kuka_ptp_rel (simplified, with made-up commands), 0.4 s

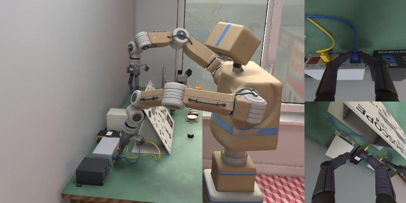R joints 133 13 -141 60 -68 56 16, 507 -274 242, 4 11 -99, -45 89 8, 23, tips 0 -20 146, 0 19 147. L joints 104 0 -121 63 -54 7 60, 558 96 42, 33 -7 -94, 15 99 -2, 8, tips 0 13 145, 0 -12 146. Torso joints 401. Base. Camera 414 1457 785, 0 -95 -33, -100 0 1

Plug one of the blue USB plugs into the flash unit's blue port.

R: PTP_REL {A1 -0.08, A2 -0.09, A3 -0.09, A4 -0.15, A5 0.04, A6 0.10, A7 -0.03}
L: PTP_REL {A1 -0.21, A2 -0.43, A3 -0.30, A4 -1.47, A5 0.13, A6 0.76, A7 -0.69}
L: GRIP(0.0)
L: SET_thumb({thumb_x 0.0, thumb_y -0.8, thumb_z -1.0})
L: SET_index({index_x 0.0, index_y -0.9, index_z 1.8})
